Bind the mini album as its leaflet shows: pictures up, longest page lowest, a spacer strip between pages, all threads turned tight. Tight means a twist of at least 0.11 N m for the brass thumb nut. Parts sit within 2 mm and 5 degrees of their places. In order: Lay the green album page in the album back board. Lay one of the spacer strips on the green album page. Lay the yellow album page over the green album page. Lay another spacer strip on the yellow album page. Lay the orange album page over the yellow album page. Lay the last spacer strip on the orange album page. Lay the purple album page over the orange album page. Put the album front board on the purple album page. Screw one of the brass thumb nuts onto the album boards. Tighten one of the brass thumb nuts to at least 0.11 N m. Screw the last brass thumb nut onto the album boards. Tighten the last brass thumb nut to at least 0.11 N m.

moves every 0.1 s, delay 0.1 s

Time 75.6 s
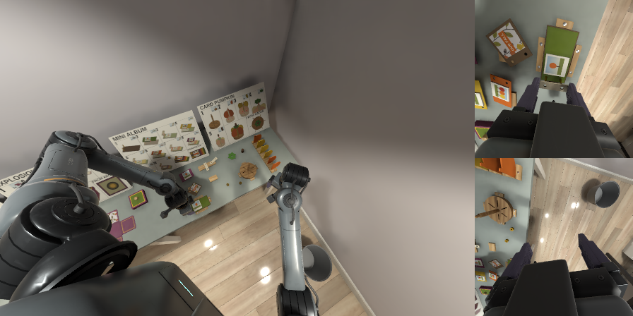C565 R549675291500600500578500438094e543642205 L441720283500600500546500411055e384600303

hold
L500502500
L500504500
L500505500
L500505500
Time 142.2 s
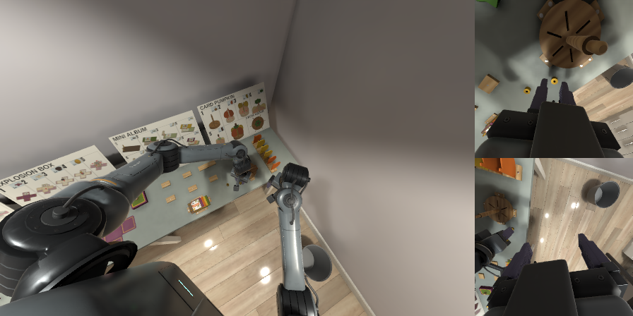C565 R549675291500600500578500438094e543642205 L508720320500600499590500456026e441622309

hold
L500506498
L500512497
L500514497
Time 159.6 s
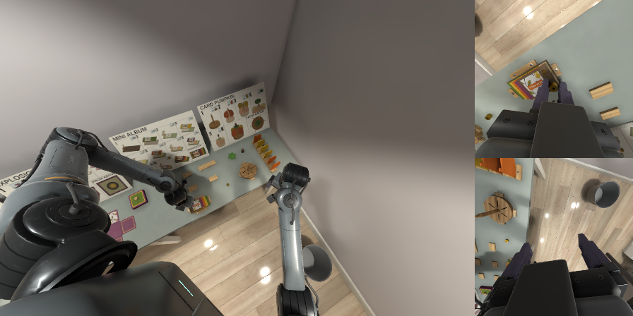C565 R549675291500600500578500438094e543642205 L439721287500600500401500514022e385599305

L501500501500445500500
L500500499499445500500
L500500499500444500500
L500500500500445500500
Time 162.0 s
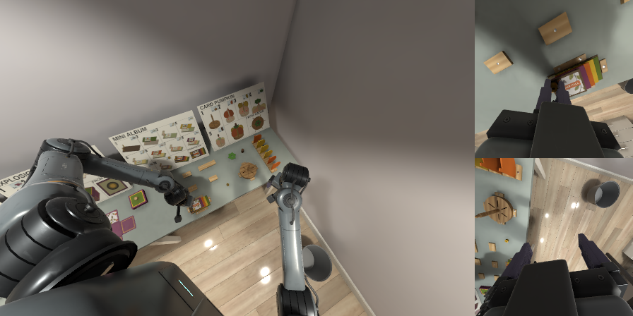C565 R549675291500600500578500438094e543642205 L439721287500600500596500473014e380602298

L500500500500555500500
L500500500500555500500
L500500500500556500500
L500500500500556500500
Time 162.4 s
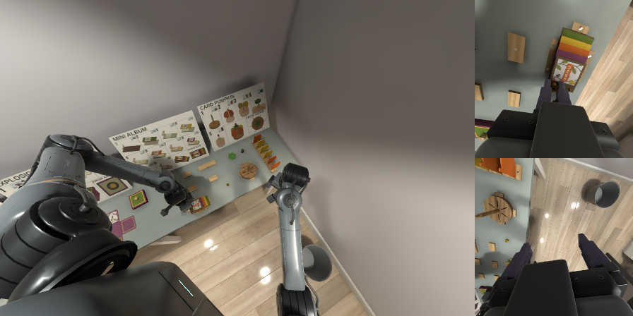C565 R549676291500600500578500438094e543642205 L439722287500600500544500410014e382601301

L500500500500555500500
L500500500500555500500
L500500500500555500500
L500500500500555500500e505498506
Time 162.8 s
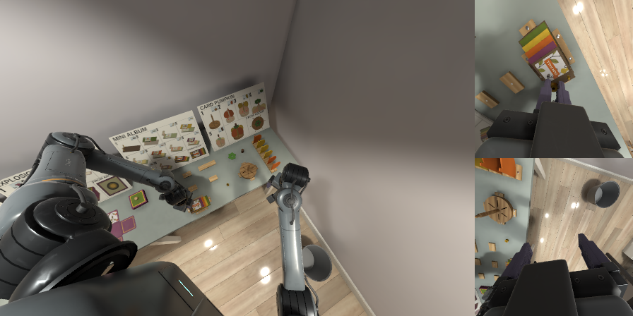C565 R549676291500600500578500438094e543642205 L439722287500600500461500408014e383600302

L500500500500556500500
L500500500500556500500
L500500500500555500500
L500500500500555500500
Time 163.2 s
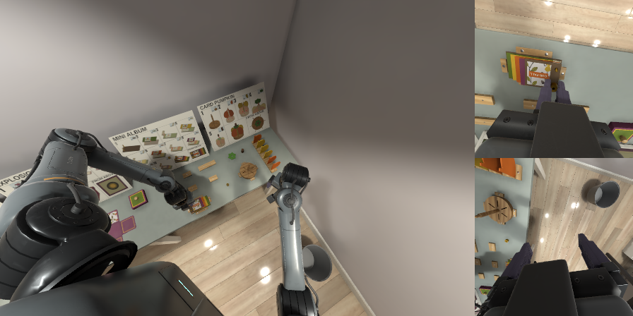C565 R549675291500600500578500438094e543642205 L439721287500600500405500468014e384599304

L500500500500556500500
L500500500500556500500
L500500500500555500500
L500500500500555500500e505497506
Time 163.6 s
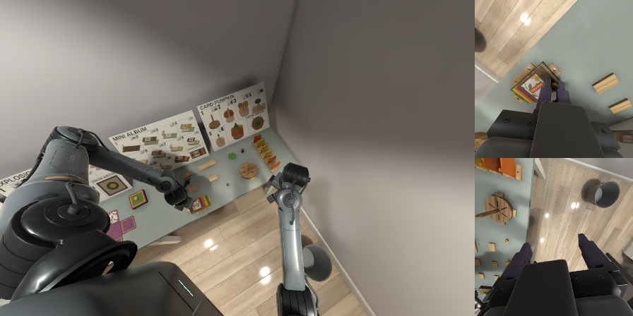C565 R549675291500600500578500438094e543642205 L439721287500600500409500540014e386598306

L500500500500555500500
L500500500500555500500
L500500500500555500500
L500500500500556500500
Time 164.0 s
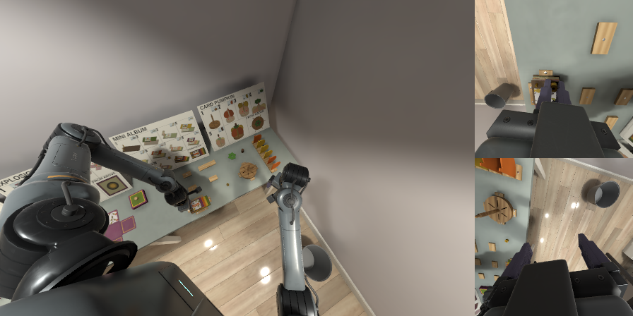C565 R549675291500600500578500438094e543642205 L439721287500600500479500598014e387597308

L500500500500556500500
L500500500500551500500
L500500500500532500500
hold
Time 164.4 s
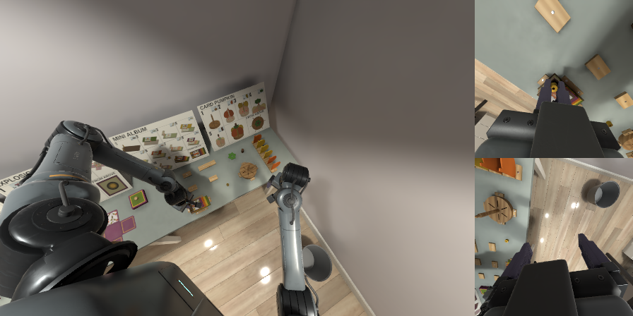C565 R549675291500600500578500438094e543642205 L439721287500600500554500584014e389597309

hold
hold
L500500500500500500510
L500500500500500500508
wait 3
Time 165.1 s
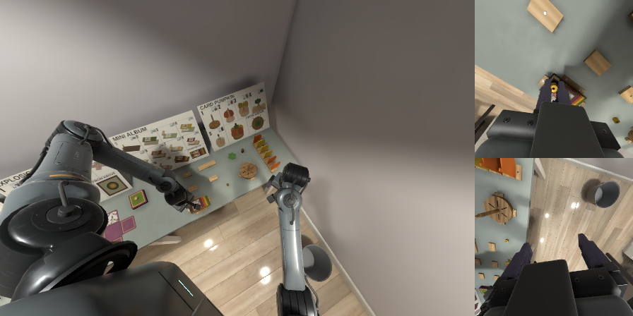C565 R549675291500600500578500438094e543642205 L439721287500600500557500582016e389597309

hold
L500500500500488500500
L500500500500465500500
L500500500500449500500e498500498
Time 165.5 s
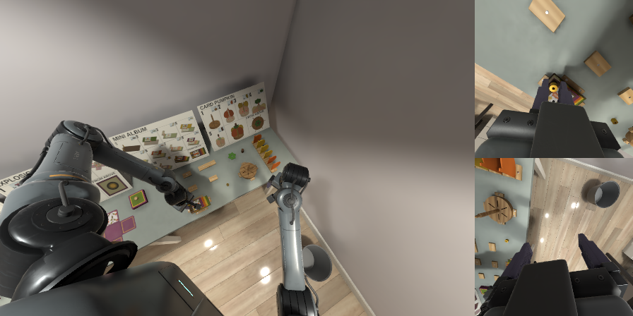C565 R549675291500600500578500438094e543642205 L439721287500600500551500586022e389597309

L499500500500445500500
L500500501500445500500
L500500500500445500500
L500500500500445500500
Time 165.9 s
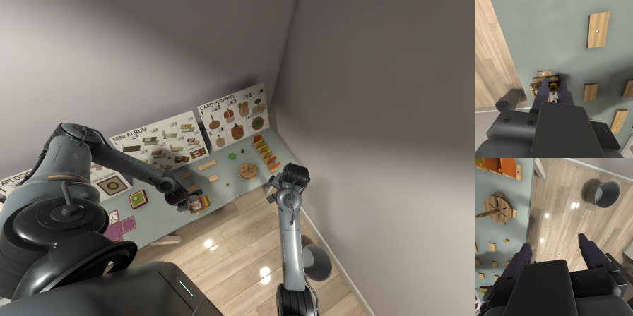C563 R544678299500600500578500438094e538645212 L434724295500600500473500596022e383600315

L500500500500445500500
L500500500500445500500
L500500499500445500500e499501499
L500500499500444500500
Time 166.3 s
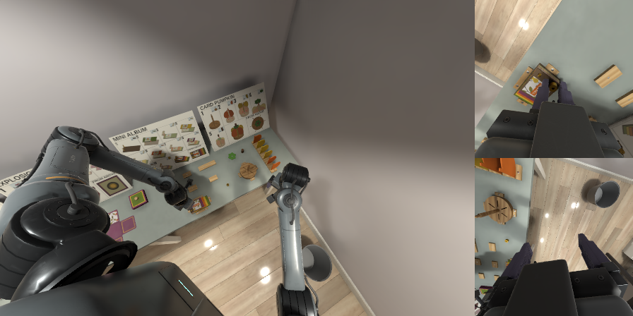C563 R544678299500600500578500438094e538645212 L434724295500600500410500544022e381601313

L501500501500444500500
L500500500500445500500
L500500500500445500500
L500500499500445500500
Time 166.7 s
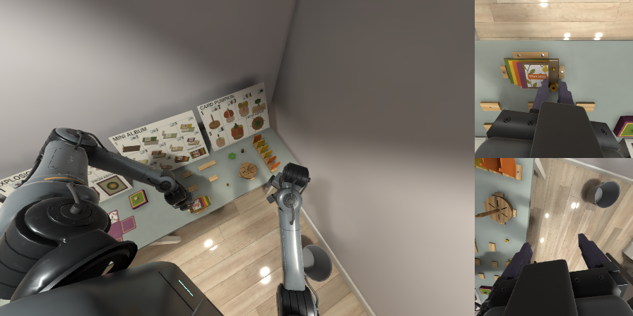C565 R549675291500600500578500438094e543642205 L439722287500600500408500462022e385599304

L500500500500445500500
L500500500500445500500
L500500500500445500500
L500500500500444500500
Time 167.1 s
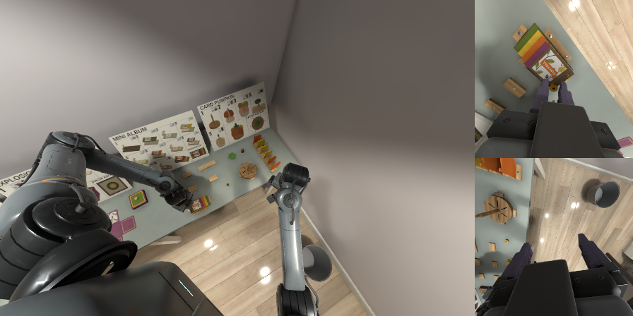C565 R549675291500600500578500438094e543642205 L439722287500600500467500406022e383600302

L500500500499444500500e499501499
L500500500499445500500
L500500501500445500500
L500500499500445500500
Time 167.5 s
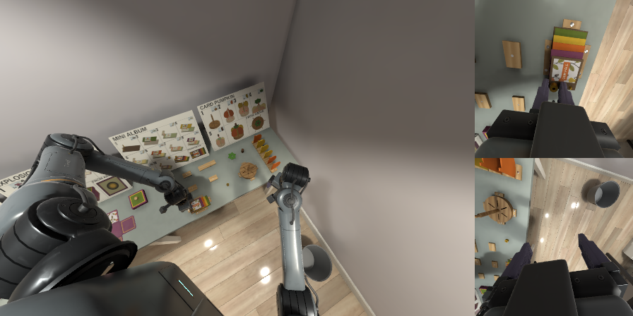C565 R549675291500600500578500438094e543642205 L439721287500600500549500413022e382600301

L500500500500445500500
L500500500500444500500
L500500500500444500500
L500500500500458500485
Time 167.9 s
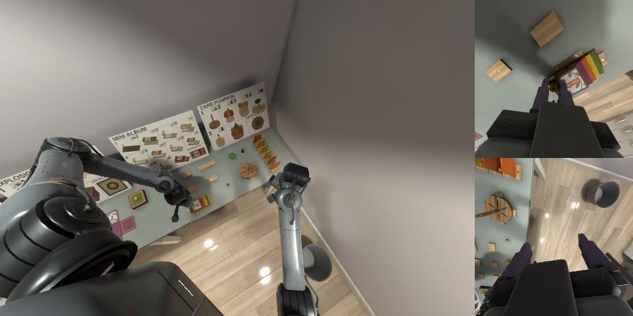C565 R549675291500600500578500438094e543642205 L439721287500600500598500479022e380602299

L500500500500480500500
hold
hold
hold
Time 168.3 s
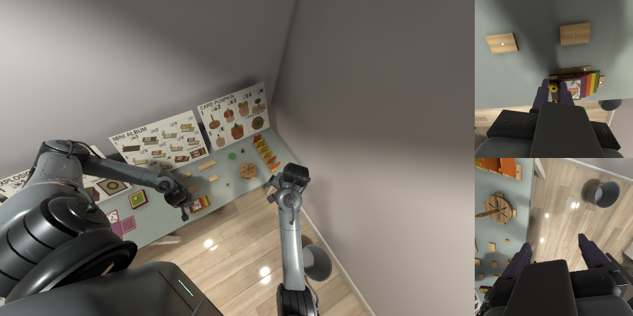C565 R549675291500600500578500438094e543642205 L439721287500600500598500518018e380602297

hold
L500500500500513500500
L500500500500535500500e504497506
L500500500500550500500
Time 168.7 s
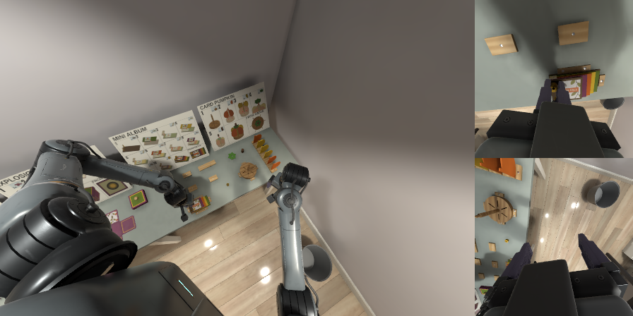C565 R549675291500600500578500438094e543642205 L439721287500600500599500510014e380602298

L500500500500555500500
L500500500500555500500
L500500500500555500500
L500500500500555500500
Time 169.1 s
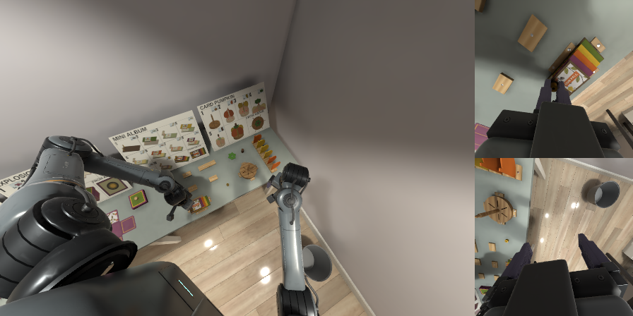C565 R549675291500600500578500438094e543642205 L439722287500600500577500436014e381601300

L500500500500555500500
L500500500500556500500
L500500500500556500500
L500500500500555500500e505497506
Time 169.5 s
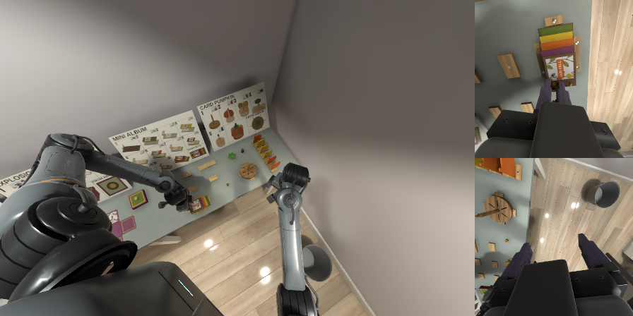C565 R549675291500600500578500438094e543642205 L439722287500600500503500400014e382600301

L500500500500555500500
L500500500500555500500
L500500500500555500500
L500500500500556500500
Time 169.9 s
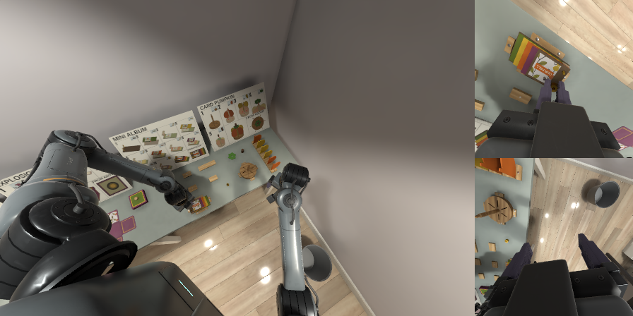C565 R549676291500600500578500438094e543642205 L439722287500600500427500432014e384599304

L500500500500556500500
L500500500500555500500
L500500500500555500500
L500500500500555500500e505497506
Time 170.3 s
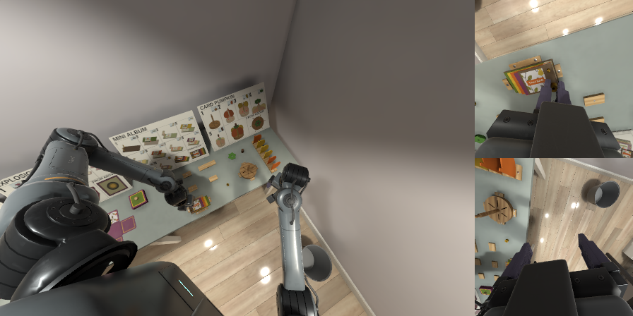C565 R549676291500600500578500438094e543642205 L439722287500600500400500509014e385599305

L500500500500556500500
L500500500500556500500
L500500500500555500500
L500500500500555500500
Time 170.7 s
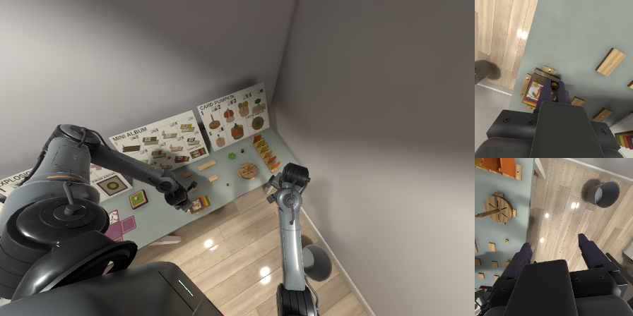C565 R549676291500600500578500438094e543642205 L439722287500600500441500581014e387598307

L500500500500555500500
L500500500500555500500
L500500500500556500500
L500500500499543500500
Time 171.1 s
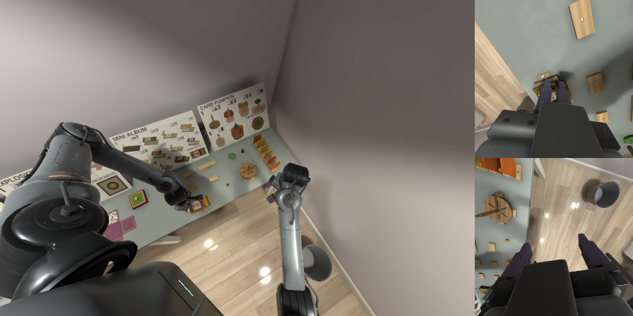C565 R549675291500600500578500438094e543642205 L439722287500600500521500598014e388597308

L500500500499520500500
L500500500500505500500
L500500500
hold
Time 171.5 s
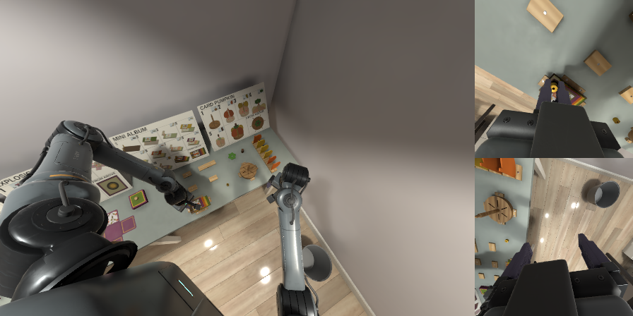C565 R549676291500600500578500438094e543642205 L439722287500600500557500582014e389597309

L500500500500500500510
L500500500500500500508
hold
hold
hold
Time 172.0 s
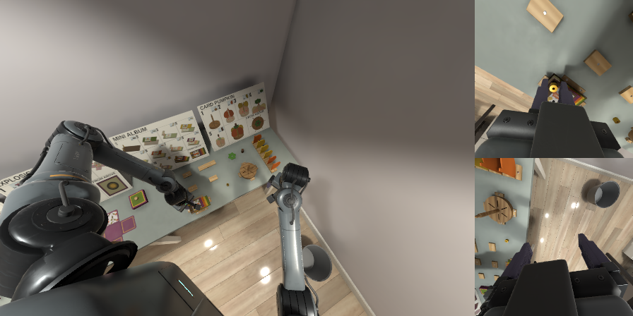C565 R549676291500600500578500438094e543642205 L439722287500600500557500582024e389597309

hold
L500500500500487500500
L500500500500465500500e500500500
L500500500500450500500
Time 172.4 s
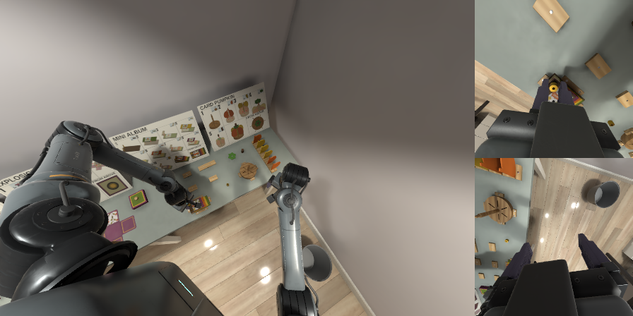C565 R549676291500600500578500438094e543642205 L439722287500600500544500590022e389597309

L501500501500445500500
L499500500500444500500
L499500500500445500500
L500500500500445500500
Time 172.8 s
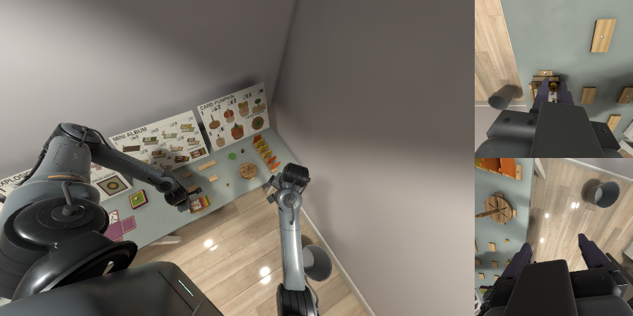C565 R549676291500600500578500438094e543642205 L439722287500600500463500593022e387597307

L501500500500445500500
L500500500500445500500
L500500500500444500500
L500500500500444500500e499501499
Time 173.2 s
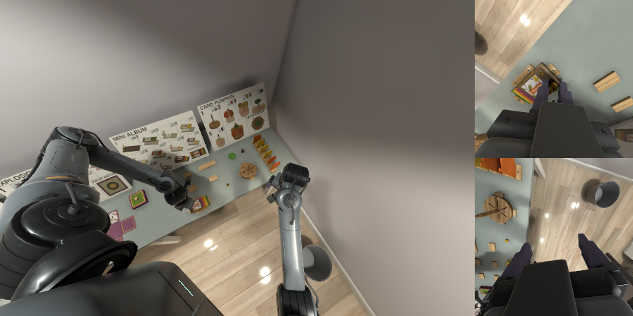C565 R549676291500600500578500438094e543642205 L439722287500600500406500534022e386598305

L500500500500445500500
L501500500500445500500
L500500499500445500500
L500500500500445500500
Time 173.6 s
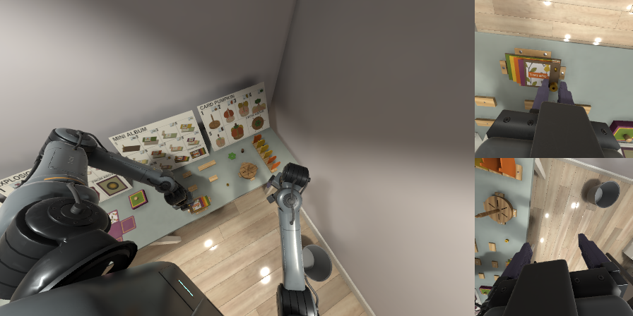C565 R549675291500600500578500438094e543642205 L439722287500600500412500452022e385599304

L500500500499445500500
L500500500500445500500
L500500500500444500500
L500500500500444500500
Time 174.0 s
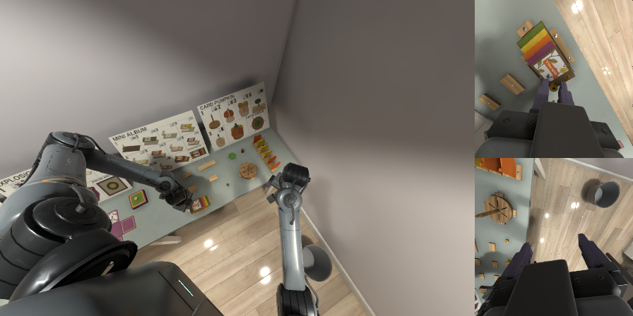C565 R549675291500600500578500438094e543642205 L439722287500600500477500403022e383600302

L500500501500445500500
L500500500500445500500e500501498
L500500500500445500500
L500500500500445500500
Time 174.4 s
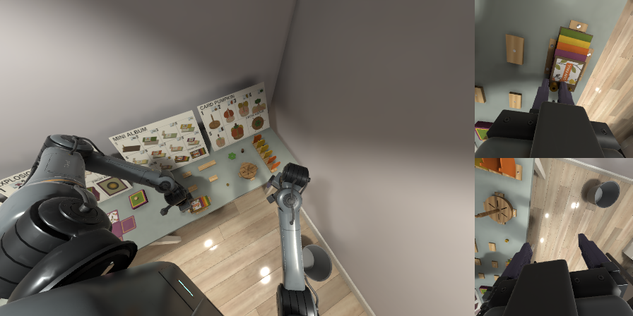C565 R549675291500600500578500438094e543642205 L439722287500600500558500419022e382601301

L500500499499445500500
L500500500500444500500
L500500501500444500500
L500500500500457500485
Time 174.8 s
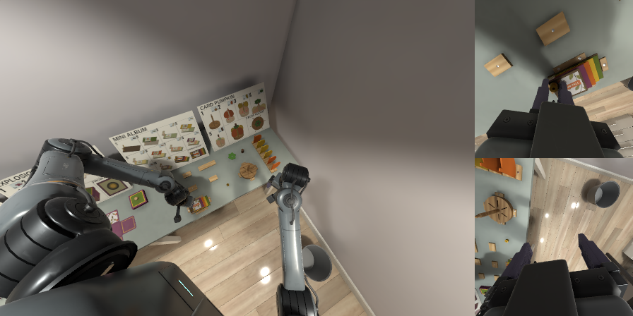C563 R544678299500600500578500438094e538645212 L434725295500600500599500490022e376605306

L500500500500480500500
hold
hold
hold
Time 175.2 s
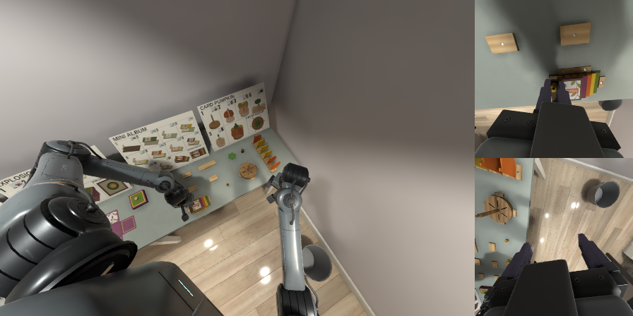C563 R544678299500600500578500438094e538645212 L434725295500600500598500518014e375605305

hold
L500500500500513500500
L500500500500535500500
L500500500500550500500e504497507
L500500500500555500500
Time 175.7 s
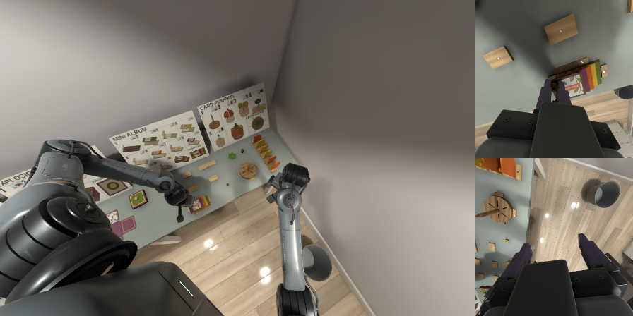C563 R544678299500600500578500438094e538645212 L434725295500600500599500483014e375605306

L500500500500555500500
L500500500500555500500
L500500500500555500500
L500500500500555500500
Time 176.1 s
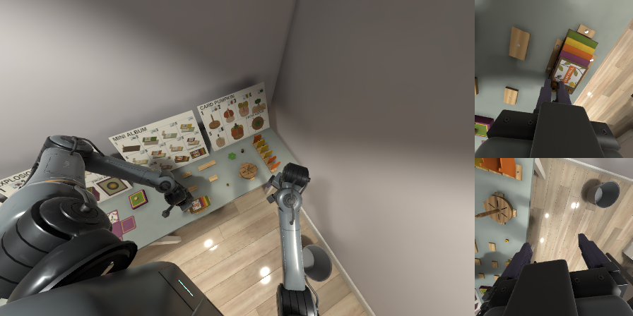C565 R549675291500600500578500438094e543642205 L439722287500600500553500415014e382601300

L500500500500556500500
L500500500500556500500
L500500500500555500500e505497506
L500500500500555500500
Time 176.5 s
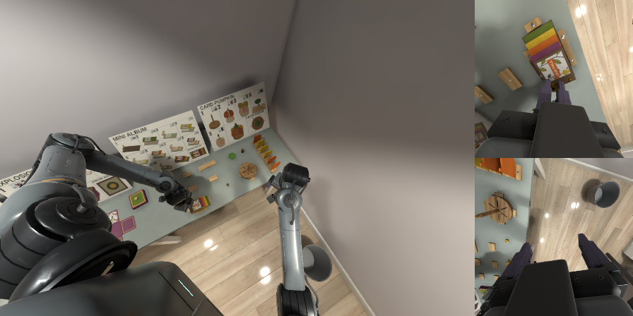C565 R549675291500600500578500438094e543642205 L439722287500600500471500404014e383600302

L500500500500555500500
L500500500500555500500
L500500500500556500500
L500500500500556500500
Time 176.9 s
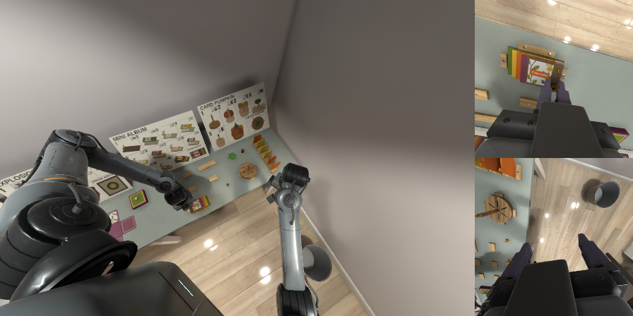C565 R549676291500600500578500438094e543642205 L439722287500600500409500458014e384599304

L500500500500556500500
L500500500500555500500
L500500500500555500500
L500500500500556500500e505497506
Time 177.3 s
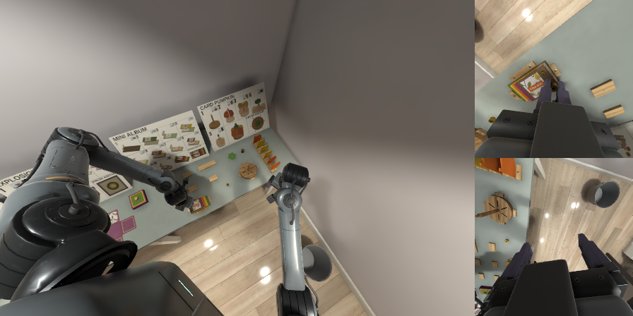C565 R549676291500600500578500438094e543642205 L439722287500600500408500539014e385599305

L500500500500556500500
L500500501500556500500
L500500500500556500500
L500500500500556500500
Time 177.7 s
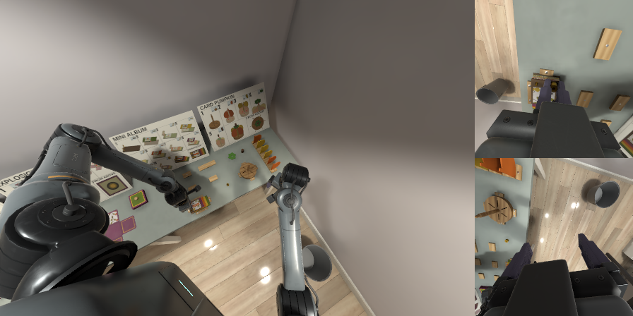C565 R549676291500600500578500438094e543642205 L439722287500600500469500595014e387598307

L500500500500556500500
L500500500500556500500
L500500500500543500500
L500500500500520500500
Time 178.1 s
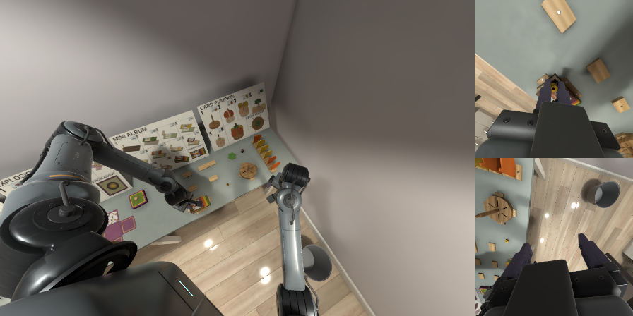C565 R549676291500600500578500438094e543642205 L439722287500600500541500591014e389597309

hold
hold
L500500500500501500510
L500500500500501500509
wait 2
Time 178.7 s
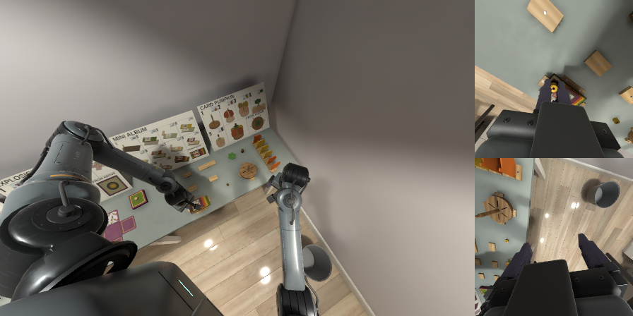C565 R549676291500600500578500438094e543642205 L439722287500600500557500582014e389597309

hold
hold
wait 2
L500492500
L502484501500497500500
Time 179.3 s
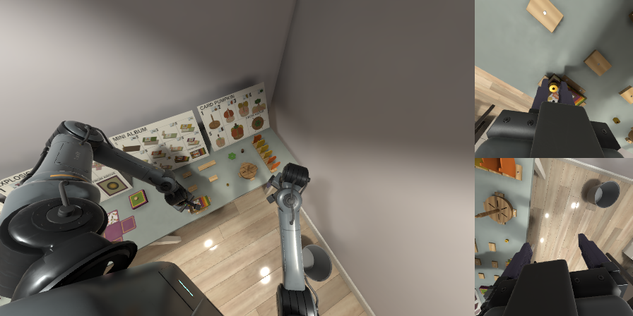C565 R549676291500600500578500438094e543642205 L439722287500600500557500582023e389597309

L511486507500482500500e503495505
L522493512499467500500
L528496515500460500500
L528498515500457500500
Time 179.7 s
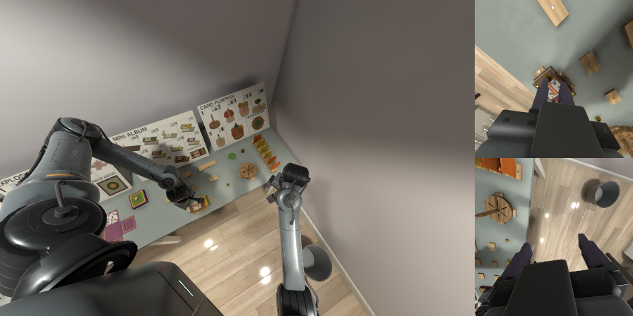C565 R549675291500600500578500438094e543642205 L444717290500600500534500594023e390595311

L528499515500456500500
L528499515500456500500
L528500516500456500500
L528501516500456501503
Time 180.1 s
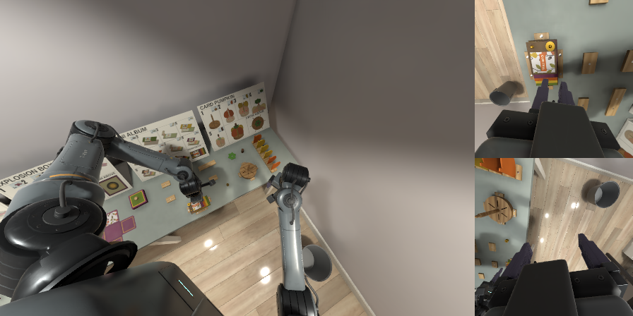C565 R549675291500600500578500438094e543642205 L456716297500600500469500595023e397601312

L528501515500457501500
L529502515500457500500
L528503515500456500500e521513502
L528504515500456500500e522513501
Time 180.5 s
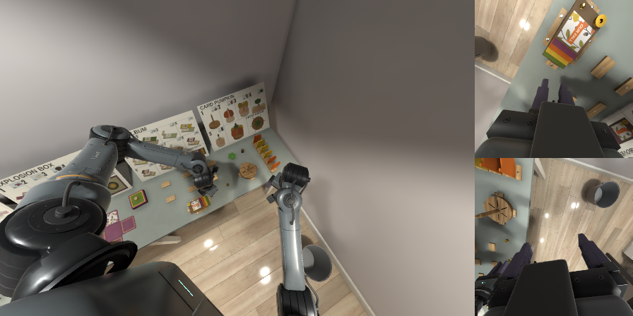C565 R549675291500600500578500438094e543642205 L469716303500600500417500556023e405607313

L528504516501457500500e522514499
L527504515500457500500
L527504515500457500500
L525504514500460501500
